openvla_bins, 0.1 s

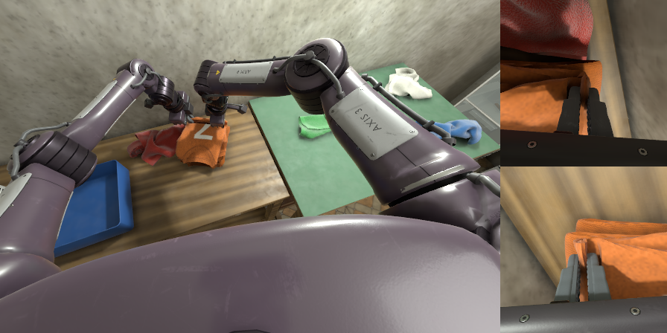R -120 -184 763, -7 16 99, -6 98 -16, 7. L -245 -194 767, 10 16 98, 6 -99 16, 7. Base. Head -10 62. Camera 643, 0 -47 -88

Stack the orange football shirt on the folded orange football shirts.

128 127 129 131 128 128 18 128 127 129 131 128 129 13 128 128 128 128 128
